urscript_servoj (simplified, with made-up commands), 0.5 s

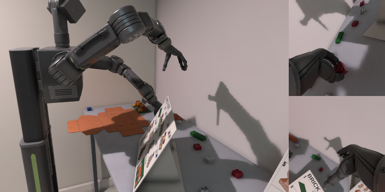R joints 130 34 -114 102 -93 67 -112, 557 -111 409, 0 0 -100, 100 0 0, 81, tips 13 -10 103, 18 89 104, 3 90 105, -11 90 102, -24 88 86. L joints 80 34 -112 92 44 -37 60, 567 95 66, 0 0 -100, -90 44 0, 27, tips 12 -18 104, 20 -58 106, 5 -58 105, -8 -34 51, -17 -32 46. Torso joints 757. Base. Camera 150 -1095 570, 25 93 -27, 97 -26 0
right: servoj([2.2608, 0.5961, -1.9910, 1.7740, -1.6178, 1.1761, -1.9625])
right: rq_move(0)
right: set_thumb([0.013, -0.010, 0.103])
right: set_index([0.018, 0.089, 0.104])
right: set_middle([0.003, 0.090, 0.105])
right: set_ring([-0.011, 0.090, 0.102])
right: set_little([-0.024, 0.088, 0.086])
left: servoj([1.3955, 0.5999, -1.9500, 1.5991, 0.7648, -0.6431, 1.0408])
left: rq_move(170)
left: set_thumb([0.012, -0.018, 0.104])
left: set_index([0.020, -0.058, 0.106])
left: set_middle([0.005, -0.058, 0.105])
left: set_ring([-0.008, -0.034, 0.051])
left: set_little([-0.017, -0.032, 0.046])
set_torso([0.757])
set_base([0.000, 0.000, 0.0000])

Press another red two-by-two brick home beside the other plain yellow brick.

right: servoj([2.2627, 0.5947, -1.9895, 1.7704, -1.6144, 1.1788, -1.9659])
left: servoj([1.4251, 0.9049, -1.9735, 1.6840, 0.7646, -0.6191, 1.0532])
left: rq_move(216)
left: set_thumb([0.014, -0.034, 0.101])
left: set_index([0.019, -0.049, 0.103])
left: set_middle([0.005, -0.052, 0.103])
left: set_ring([-0.008, -0.035, 0.048])
left: set_little([-0.017, -0.033, 0.044])
set_torso([0.756])
set_base([0.000, 0.000, -0.0001])
